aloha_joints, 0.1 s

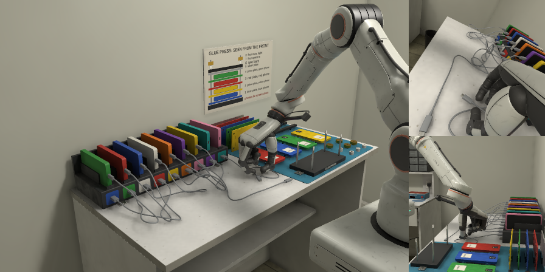R joints 19 46 87 -114 -81 82, 609 -40 8, -11 9 -99, 18 98 7, 6, tips 24 47 154, 25 86 157, 9 62 105, -14 57 94, -30 56 85. Torso joints 518. Base. Camera -288 748 572, 79 -51 -34, -55 -84 -2
[0.331, 0.797, 1.527, -1.990, -1.412, 1.438, 0.05, 0.024, 0.047, 0.154, 0.025, 0.086, 0.157, 0.009, 0.062, 0.105, -0.014, 0.057, 0.094, -0.030, 0.056, 0.085, 0.518, 0.000, 0.000, 0.000]

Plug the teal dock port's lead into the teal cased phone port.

[0.331, 0.771, 1.567, -1.988, -1.385, 1.489, 0.05, 0.024, 0.046, 0.154, 0.024, 0.086, 0.157, 0.009, 0.062, 0.106, -0.014, 0.057, 0.093, -0.030, 0.056, 0.085, 0.518, 0.000, 0.000, 0.000]
